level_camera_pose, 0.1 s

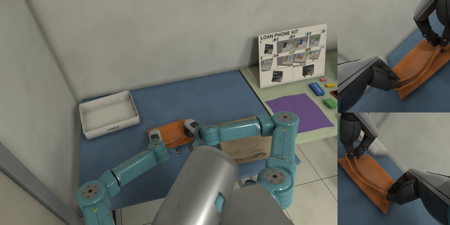R 41 933 690, -13 96 25, -45 -28 85, 0, tips 15 36 125, 21 53 126, 5 49 126. L -109 935 640, -7 96 27, 26 28 -92, 0, tips 15 -39 125, 21 -49 125, 4 -50 126. Base. Camera 1781, -4 75 66, 100 6 0
R510733422487596525455472585000t500500500i500500500m500500500 L473734410493596527526528408000t500500500i500500500m500500500 B500500500

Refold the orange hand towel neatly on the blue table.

R510734422487596524455472585000t502520493i499486495m500493496 L473734410493596526527527408000t502477491i499516493m501508496
